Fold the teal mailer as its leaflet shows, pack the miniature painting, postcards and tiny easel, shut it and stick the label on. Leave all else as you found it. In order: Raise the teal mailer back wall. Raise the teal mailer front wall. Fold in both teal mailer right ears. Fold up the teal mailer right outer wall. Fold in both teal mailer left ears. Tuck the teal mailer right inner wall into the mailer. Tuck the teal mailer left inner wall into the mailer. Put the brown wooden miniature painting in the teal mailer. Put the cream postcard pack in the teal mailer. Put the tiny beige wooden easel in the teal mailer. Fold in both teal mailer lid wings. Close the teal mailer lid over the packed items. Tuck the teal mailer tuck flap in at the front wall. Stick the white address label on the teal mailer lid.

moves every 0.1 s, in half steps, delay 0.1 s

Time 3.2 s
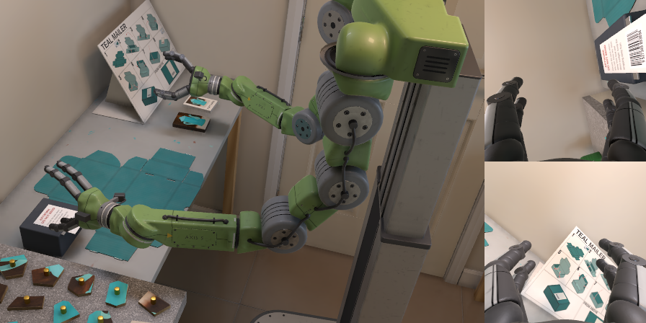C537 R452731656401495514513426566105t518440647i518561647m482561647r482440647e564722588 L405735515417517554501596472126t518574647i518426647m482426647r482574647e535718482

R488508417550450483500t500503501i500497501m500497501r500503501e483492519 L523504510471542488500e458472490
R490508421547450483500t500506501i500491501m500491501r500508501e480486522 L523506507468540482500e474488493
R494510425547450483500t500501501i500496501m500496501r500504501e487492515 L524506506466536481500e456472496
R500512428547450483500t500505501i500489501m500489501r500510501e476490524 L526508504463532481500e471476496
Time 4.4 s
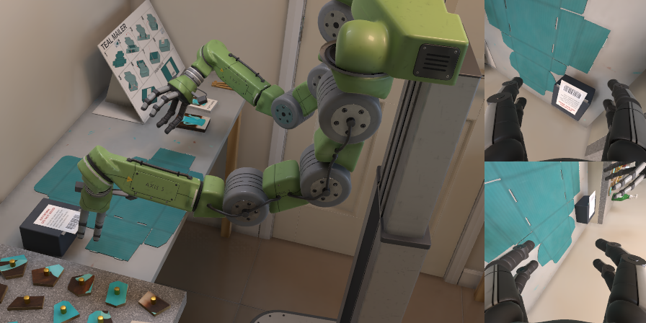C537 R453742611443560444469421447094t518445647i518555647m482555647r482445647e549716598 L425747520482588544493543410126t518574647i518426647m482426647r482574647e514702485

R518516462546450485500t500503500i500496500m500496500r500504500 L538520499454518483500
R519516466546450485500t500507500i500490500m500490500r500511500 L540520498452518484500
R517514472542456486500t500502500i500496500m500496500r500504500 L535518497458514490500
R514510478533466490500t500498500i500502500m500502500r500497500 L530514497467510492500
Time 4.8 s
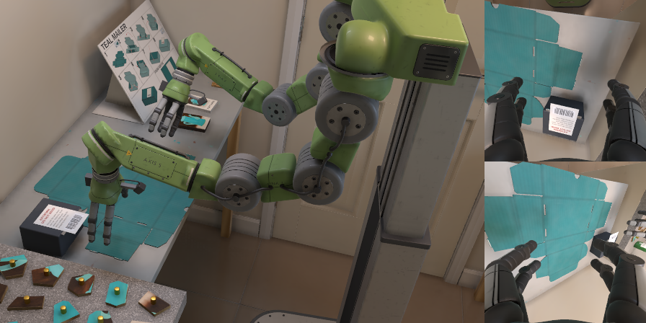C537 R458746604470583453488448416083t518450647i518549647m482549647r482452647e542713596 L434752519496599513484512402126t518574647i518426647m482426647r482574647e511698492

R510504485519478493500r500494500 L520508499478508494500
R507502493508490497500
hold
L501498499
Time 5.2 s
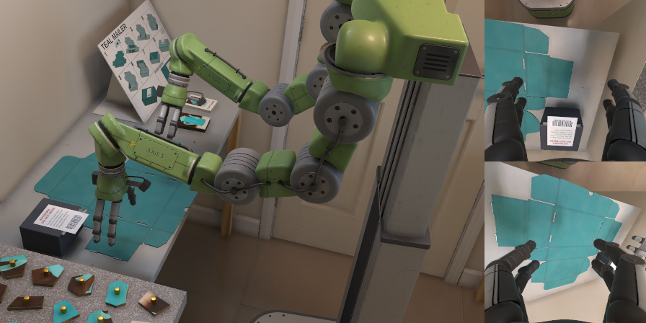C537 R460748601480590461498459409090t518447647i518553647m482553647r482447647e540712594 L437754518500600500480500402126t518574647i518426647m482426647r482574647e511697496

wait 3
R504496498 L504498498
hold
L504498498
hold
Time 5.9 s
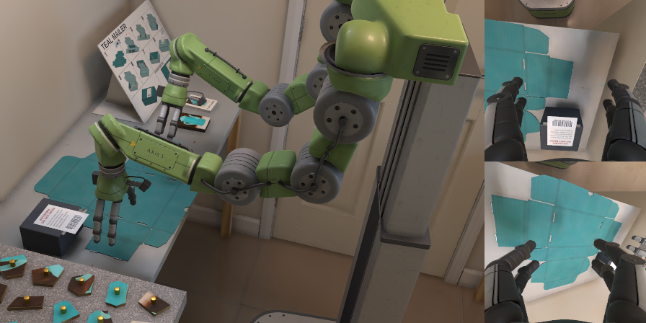C537 R460748601480590460498459409090t518447647i518553647m482553647r482447647e540712594 L437754518500600500480500402126t518574647i518426647m482426647r482574647e511698495

hold
B500499499
B499491495
B496478489
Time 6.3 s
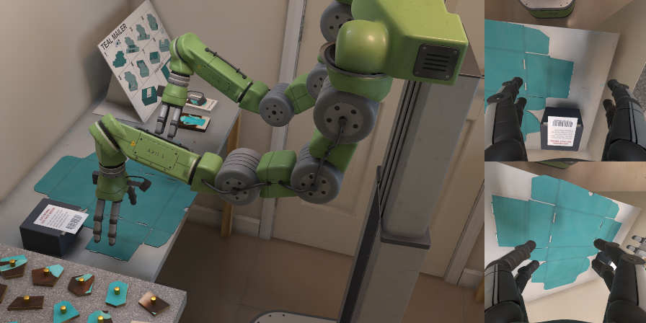C537 R460747603480590461497460409090t518447647i518553647m482553647r482447647e540712596 L437754519500600500479500402126t518574647i518426647m482426647r482574647e511698497

B494465482
B492456477
B491452475
R503500505 B491454476
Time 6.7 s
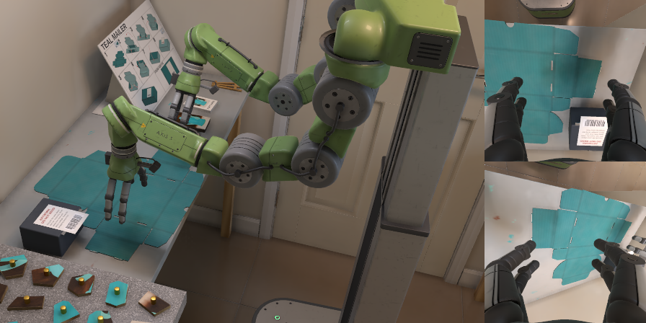C537 R472748628477590462491459409090t518447647i518553647m482553647r482447647e551712615 L443754547500600500473500404126t518574647i518426647m482426647r482574647e516698519

B493461480
B496473486
B498487493
hold
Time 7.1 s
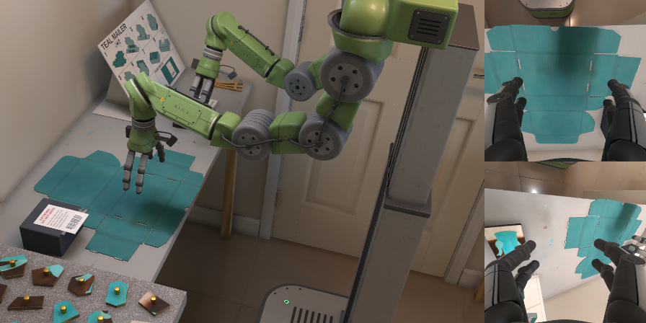C537 R481748646475589462487459410090t518447647i518553647m482553647r482447647e559712628 L449753566499600499469499405126t518574647i518426647m482426647r482574647e519698532

hold
hold
hold
hold
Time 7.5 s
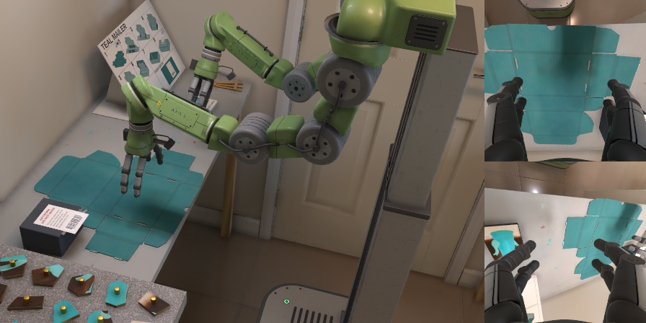C537 R480747643476590463487460409090t518447647i518553647m482553647r482447647e559712628 L448754563500600500469500405126t518574647i518426647m482426647r482574647e519698533

hold
hold
hold
hold
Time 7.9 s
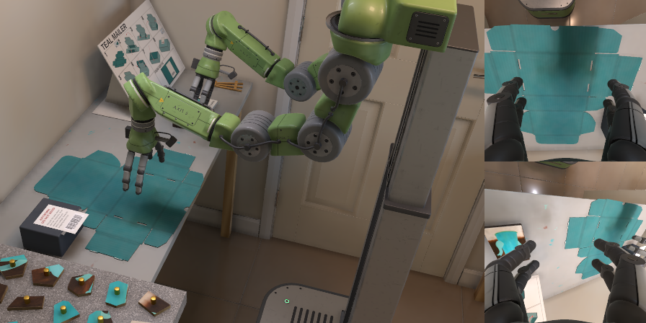C537 R481748645475589463487459410090t518447647i518553647m482553647r482447647e559712628 L449754565500600500469500405126t518574647i518426647m482426647r482574647e519698533

R501500496 L501502496
R503510500e497512500 L501510498e497512500
R503528500e497530500 L503526500e497530500
R503542500e497542500 L503542500e497540500
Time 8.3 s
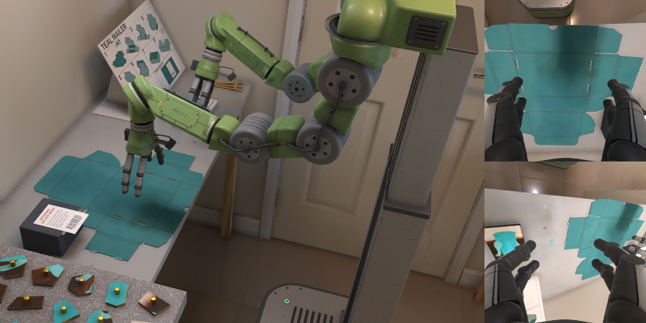C537 R481751644475590463487459410090t518447647i518553647m482553647r482447647e559715628 L449757564500600500469500405126t518574647i518426647m482426647r482574647e519701533

R501548498e499544502 L502548501e497544500
R501544498e499542502 L501546498e497544500
R501536498e497540500 L501536498e497540500
R501522498e496530502 L501520498e497528500
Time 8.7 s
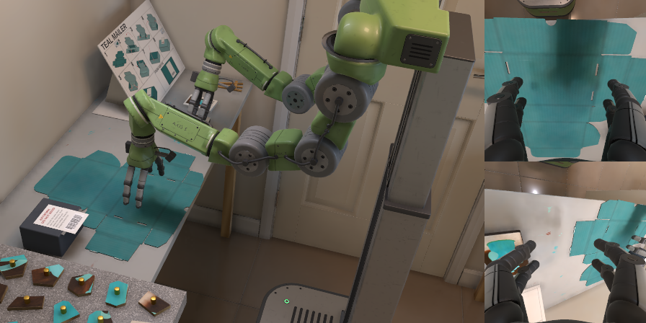C537 R480760645476590463487459410090t518447647i518553647m482553647r482447647e559723628 L449766564500600500469500405126t518574647i518426647m482426647r482574647e519708533

hold
hold
hold
hold
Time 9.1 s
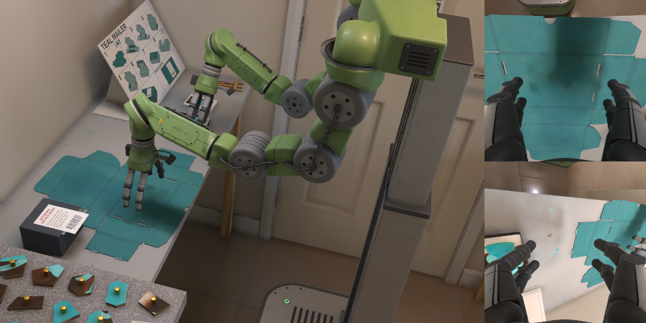C537 R480762645475590463487459410090t518447647i518553647m482553647r482447647e559726628 L449768564500600500469500405126t518574647i518426647m482426647r482574647e519712533

hold
E507500
R503498500 E529501
E561502
E592503
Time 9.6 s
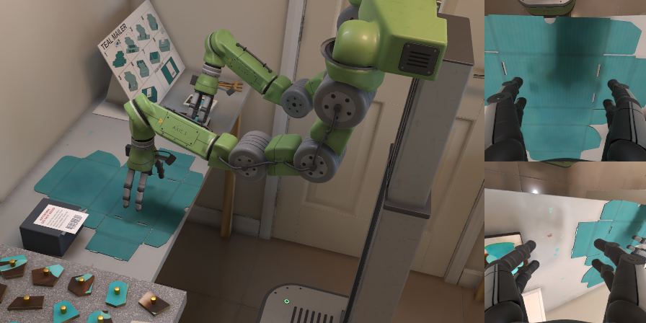C537 R480762645475590463487459410090t518447647i518553647m482553647r482447647e559726628 L449768564500600500469500405126t518574647i518426647m482426647r482574647e519712533

E612504
E613504
E596503
E564502
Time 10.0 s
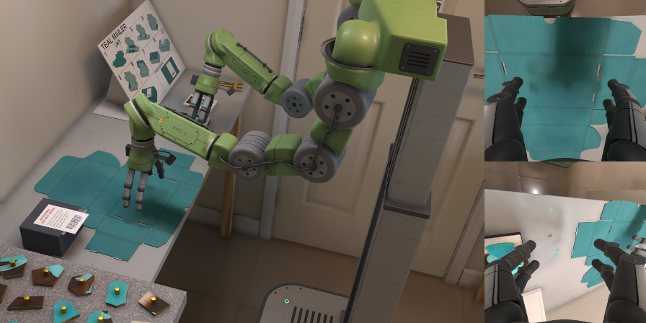C537 R481762645475590463487459410090t518447647i518553647m482553647r482447647e559726628 L449768564500600500469500405126t518574647i518426647m482426647r482574647e519712533

hold
hold
hold
hold
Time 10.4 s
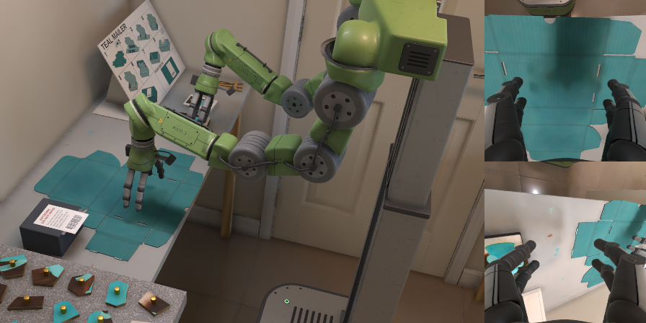C537 R481762645475590463487459410090t518447647i518553647m482553647r482447647e559726628 L449768564500600500469500405126t518574647i518426647m482426647r482574647e519712533

hold
hold
R501498498t500501500i500499500m500499500r500501500 L502508499
R499498496498500501500t500503500i500498500m500498500r500502500 L502516499
R498500492497498503500t500506500i500496500m500496500r500504500 L500526500
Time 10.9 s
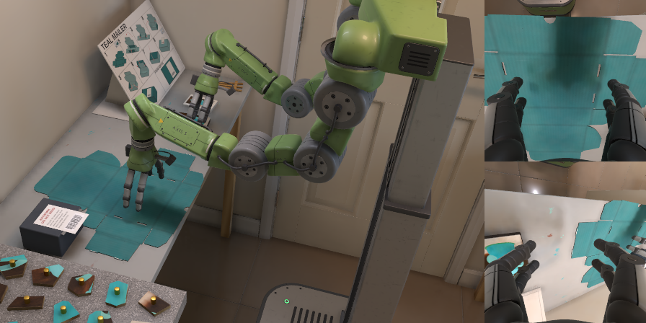C537 R480762644475590463487459410089t518447647i518553647m482553647r482447647e559726628 L449769565500600500469500405126t518574647i518426647m482426647r482574647e519712533

R496500493497498503500t500511499i500487500m500487500r500513500 L500534500
R495500491495498504500t500503500i500496500m500496500r500504500 L500536500
R493500490495498504500t500503500i500492500m500492500r500508500 L502532499
R492500488493498504500t500514499i500477497m500477497r500523497 L502528499
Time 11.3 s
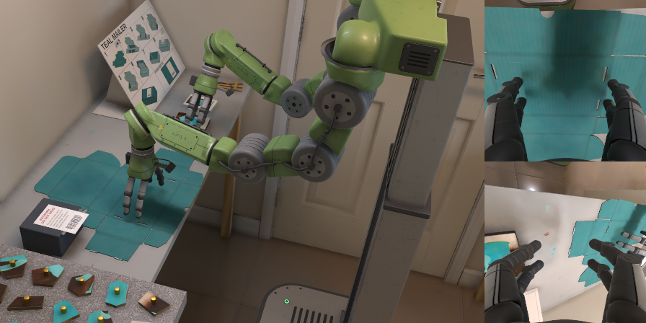C537 R479762643474588460489456411072t518456646i518544647m482544647r482456647e559726629 L448776565500600500469500405126t518574647i518426647m482426647r482574647e519714534

R490500486491496505500t500499500i500497500m500497500r500503500 L502524499
R490500488491496507500t500499500i500502500m500502500r500498500 L502520499
R490500488493498506500t500499500i500506501m500506501r500494501 L504516499
R489502489493498504500i500501500m500501500 L513516501
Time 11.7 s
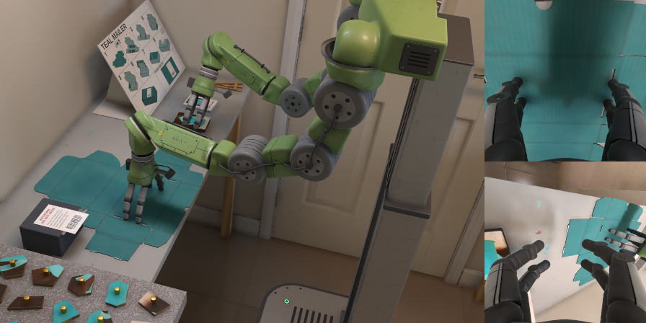C537 R477762640472584454493451413063t518458647i518537647m482537647r482463647e558726629 L448780565500600500468500405126t519574646i518426646m482426646r482575646e519715534

R487502489491496505500t500502500i500498500m500498500r500502500 L524514504
R485502492491496505500t500501500 L542514509
R488502495493498504500t500506500i500491499m500491499r500509499 L560514512499498498500t500498501r500498501
R489502497493498504500t500502500i500498500m500498500r500502500 L577514516r500497501
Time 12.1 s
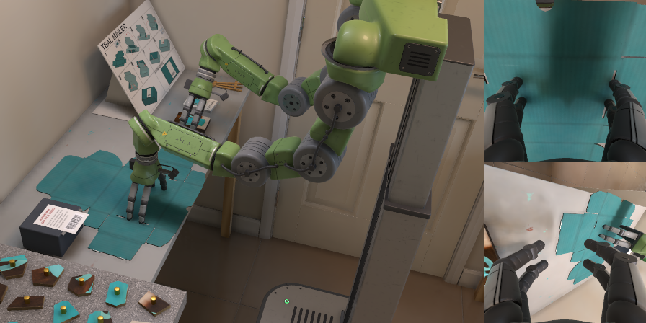C537 R473763638471580448497445417060t518461647i518537647m482537647r482463647e556726630 L453780567499600501469500405126t518576646i518426646m482426647r482576646e525718533

R487504497493498506500t500505499i500493499m500493499r500507499 L586514518498498499500t501497501
R483506499493498504500t500501500i500501500m500501500r500499500 L588512519497496497500t501496501
R482510501493496504500t500502500i500500501m500500501r500500501 L586512519499496496500t501496502r500496502
R478512502491496505500i500502501r500499501 L580512519i500502501
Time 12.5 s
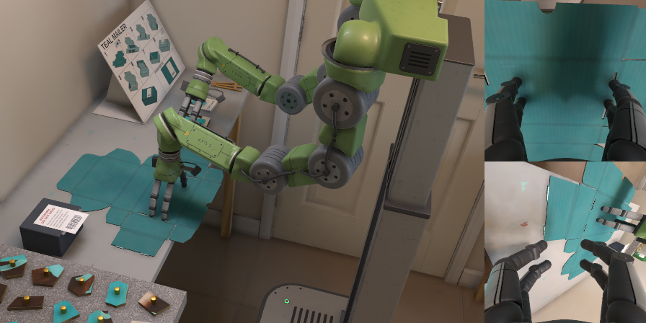C537 R471764638469577443500441420050t518466646i518532646m482532646r482468646e554725632 L467780571499600500471500404126t518575646i518425646m482425646r482575646e534720531

R478512502491498505500t500502500i500500501 L573512517t501496502
R482510501491498505500t500503500i500495499m500495499r500505499 L560512512499498498500i500502501
R484510500491498505500t500501501i500499500m500499500r500501500 L545512506
R483508499491498505500 L529512500501500502500t501495501i500503501
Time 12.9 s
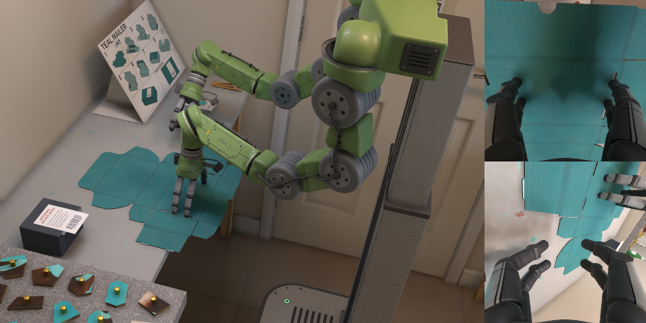C537 R466767638469571437504435424049t518468646i518532647m482532647r482468647e550723635 L481780575499600500473500404126t518575646i518425646m482425646r482575647e544722529

R486508496490498503500m500501500 L518512497502500508500r500496501
R489506491490500503500r500499500 L515514496505500517500m500502501
R490502488491500505500 L515514494508500527500
R491500484489500505500 L515512494509500531500t500496502i500503502
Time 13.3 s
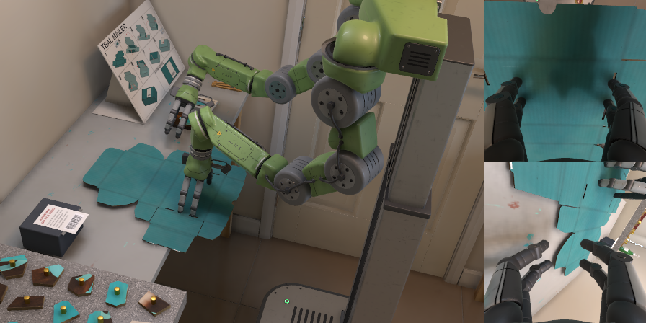C537 R462769637468565431507429430048t518468647i518532647m482532647r482468647e546721638 L484781575488599503473500404126t519574646i518425646m482425646r482575646e552725523

R493500481488500503500 L513512494509500531500i500504502
R492500477488500503500t500500499 L509512495507500525500
R490500472487498504500 L505510496505500517500m500503501
R487500460485498504500 L503508497503500510500r500496502
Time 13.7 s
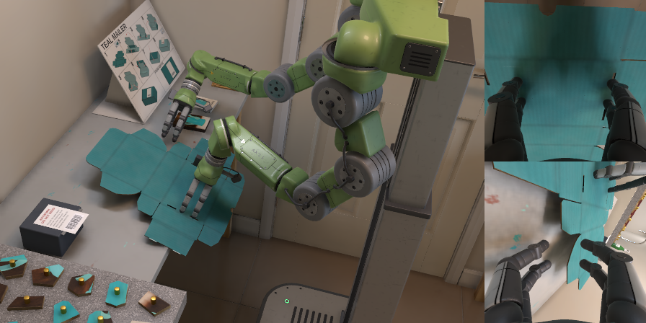C537 R460768633467558426509424436048t518468647i518532647m482532647r482468647e545720638 L485781575469595508473500404126t519573647i518425647m482425646r482574646e560727517

R484500450483500507500
R484498444483500507500 Lt500498501
R486498444483500505500 Lm500503502
R489500453487500504500
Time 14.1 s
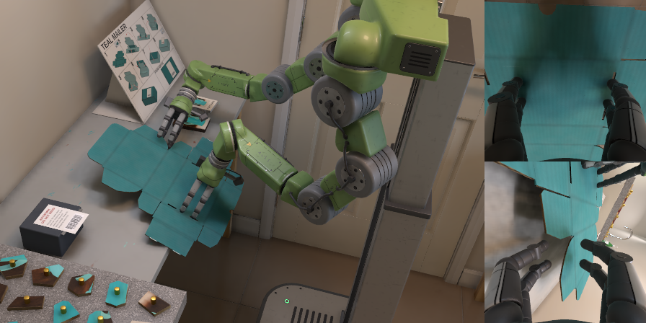C537 R457768623465547419513417446048t518468646i518532647m482532647r482468647e544720636 L485781575465593510473500404126t519573647i518426647m482425646r482574647e562728515

R491500467490500503500 Li500504501
L501508498t499498500m500504501
R500498494498500501500 Li500504501r500497501
hold
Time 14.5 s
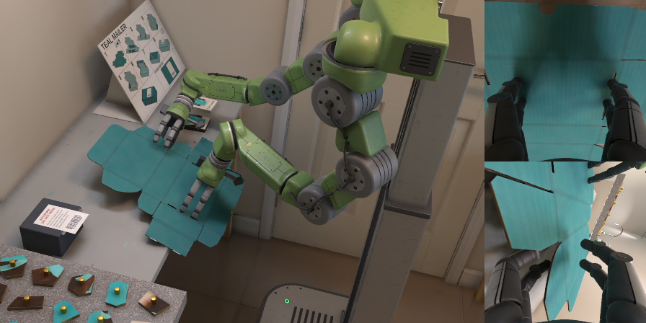C537 R455768616465540416515413452048t518468646i518532647m482532647r482468647e542720634 L485781575465593510473500404126t519573647i518426646m482426647r482574647e562728515

hold
R500500500 Lt500498501
hold
R498500501 L496506499498500494500i500504502
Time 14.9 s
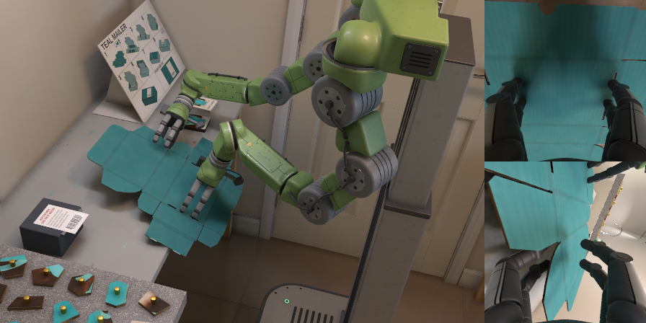C537 R455768616465540416515413453048t518468646i518532647m482532647r482468647e542720634 L485781575465593510473500404126t518574646i518426646m482426646r482574646e562728515

R494500502 L488504501497500488500
R488502503 L476504505495500483500r500496502
R482504503 L465504508494500477500
R478504504 L460506507493500475500
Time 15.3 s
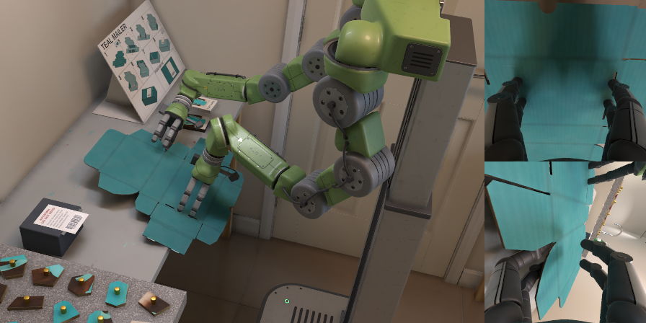C537 R453768616464540415515413453048t518468646i518532647m482532647r482468647e540719635 L483780576474596507473500404126t519574646i518426647m482426646r482575647e558727519

R481504505 L462510506493500475500
R483500505 L469514507493500475500
R485498504t500501500 L471516506494500477500
R488496501i500498500m500498500 L476516503495498481500r500495502
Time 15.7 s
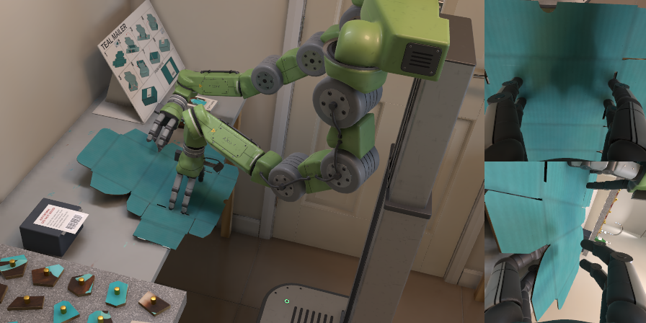C537 R450769617464540415515413453051t518465647i518532647m482532647r482466647e535713638 L477780578492600502472500404126t519574646i518426647m482426646r482575647e544723529

R492494500502498501500t500508499i500492498m500492498r500508498 L485516500497498488500t498497502
R498490499505498503500t500514497i500484496m500485496r500515496 L495516497498500494500m500504502
R505484495510496506500t500520495i500478493m500478493r500523493 L501516496r500494501
R512480490513492509500t500513497i500487497m500488497r500513497 L505518495t499497501
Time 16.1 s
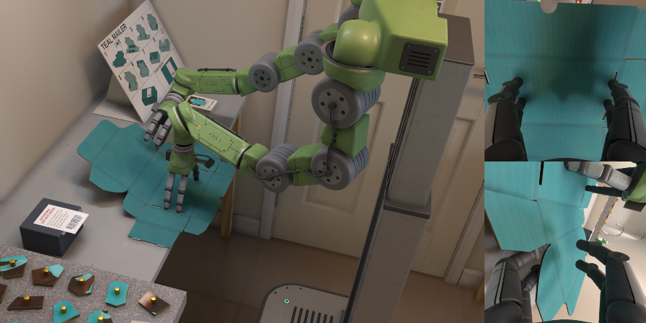C537 R448768618465541416517415451037t518468646i518522644m482521644r482475645e533712638 L474780579499600500472500404126t518574647i518426647m482426647r482575647e537720533

R516480489513488511500t500510498i500495500m500495500r500506500 L505520495
R518484489512484513500t500506500i500503503m500503503r500498503 L505522495
R522488490511480516500t500499501i500516504m500516504r500487504 L505524495
R524490489506474515500t500495501i500518503m500518503r500484503 Li500504501r500495502
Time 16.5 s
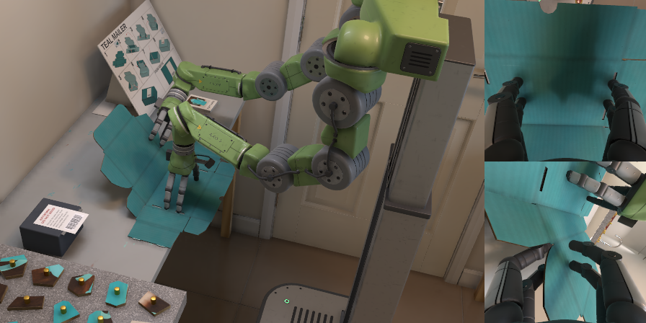C537 R452764616469546417531422445026t518473646i518514644m482514644r482484644e538717635 L474780579499600500472500404126t518575647i518426647m482426647r482574646e537720533

R525492487504470515500i500515502m500515502r500487502 L507522494
R526496489504468515500t501500500i500507501m500507501 L507522494501498502500t500496501r500496502
R526498491503468518500 L507522494502498506500
R528498490504472522500i500501500 L509520493502500508500m500504501r500496502
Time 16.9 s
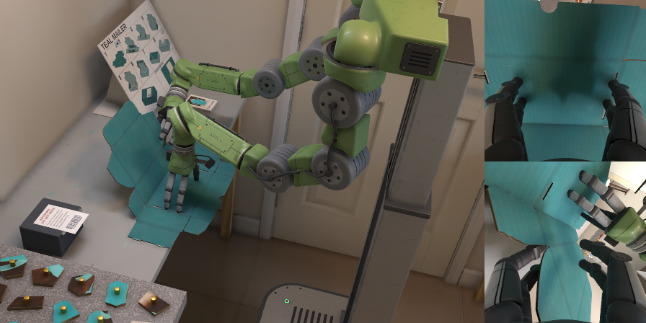C537 R457762614481547414552430451050t518464647i518530647m482531646r482469647e536715635 L474780579498600501473500404126t518575646i518426646m482426647r482573646e537720533

R532500489504476528500t501505499m500501500 L509520493502500508500r500496502
R534502488504480530500t501504499i500503500m500503500r500498500 L509520493503498510500r500497502
R536502488505486532500 L509520493503498512500i500504502
R538502487507488533500t501502499i500504500m500504500r500496500 L509520493504500513500t500495502m500499500r500499501
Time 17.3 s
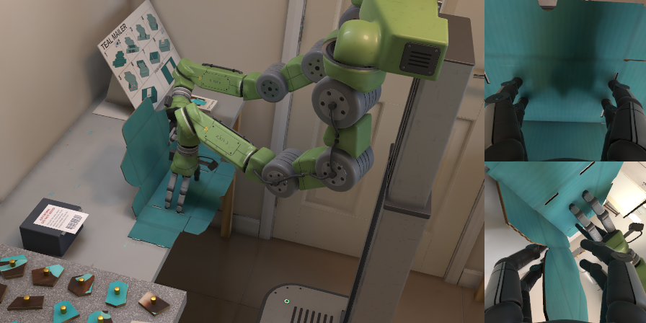C537 R464762612485547413576449459052t518464647i518532647m482533646r482468647e542720633 L474780578490599503472500404126t518575646i518426646m482429648r482571648e542722530

R539504489507488533500 L509520493504500515500m500497499r500502499
R535508490505488534500i500503500r500497500 L510520493506498521500r500503498
R533510491505488534500 L512520492508498527500t501495502i500505502r500503498
R531512493509486531500m500501500 L512520492509500533500
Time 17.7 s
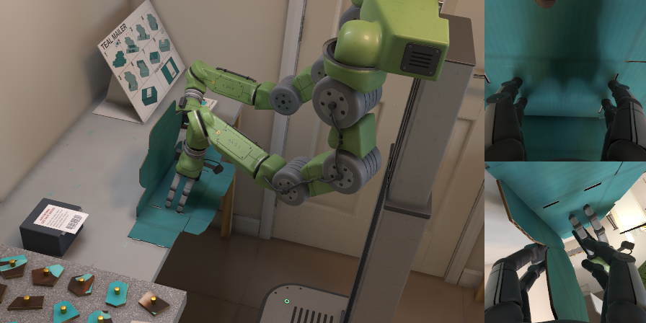C537 R470762611480547414588471464056t519463646i518535647m482535646r482465647e549725630 L475779578478597506473500404126t517575646i518425646m482427647r482572647e547724527

R529514494510484528500 L512522492510500535500t502494502i500505503m500499500
R526516495512484528500t500504500 L514522492510500537500r500501500
R524518495513484525500 L514524492510500537500
R524518495514486521500 L512524492508500537500i500506502
